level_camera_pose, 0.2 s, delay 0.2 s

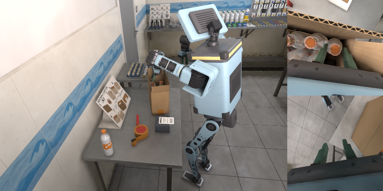R 305 687 1468, 2 100 -2, -83 0 -56, 42. L 26 823 1470, -34 94 -4, -7 1 100, 42. Base. Camera 1044, -4 56 83, 100 7 0
R576672617502600498417500444042 L506706618466594496493501600042 B500500500

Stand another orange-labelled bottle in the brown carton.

R576672617502600498417500445042 L506689617466594496493501600065
